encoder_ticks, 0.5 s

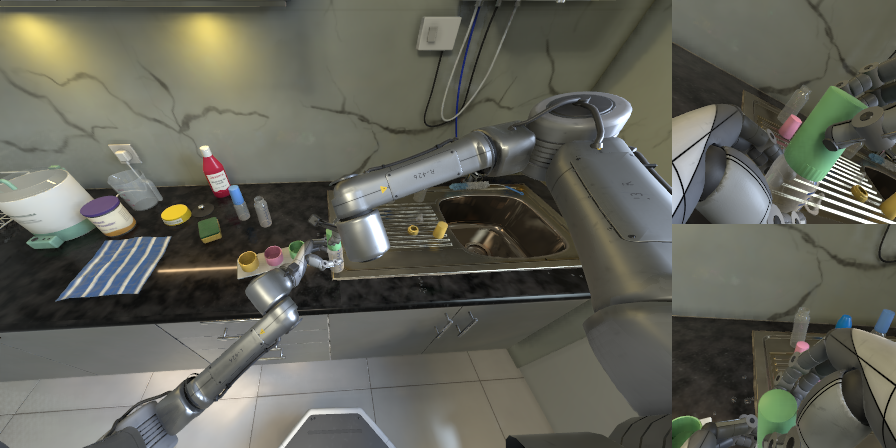R joints 92 42 -89 124 -140 83 -38, 546 -9 1024, 26 38 -89, 91 -40 10, 27, tips 15 29 133, 28 72 135, 8 72 135, -11 46 60. L joints 8 22 -43 117 0 -34 98, 550 -16 936, 20 -92 -35, -98 -20 -3, 31, tips 15 -27 133, 24 -73 135, 7 -75 135, -11 -75 131. Torso joints 770. Camera 132 -3 1472, 71 -2 -70, -3 -100 0
3091,2520,1036,3458,454,2996,1615,27,15,29,133,28,72,135,8,72,135,-11,46,60,2137,2296,1564,3379,2043,1665,3166,31,15,-27,133,24,-73,135,7,-75,135,-11,-75,131,770

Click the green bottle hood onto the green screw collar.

3114,2514,1040,3454,490,3012,1629,11,20,70,116,23,51,127,5,49,126,-11,46,60,2136,2298,1564,3390,2043,1655,3168,16,8,-64,119,22,-52,128,7,-61,129,-11,-68,129,764
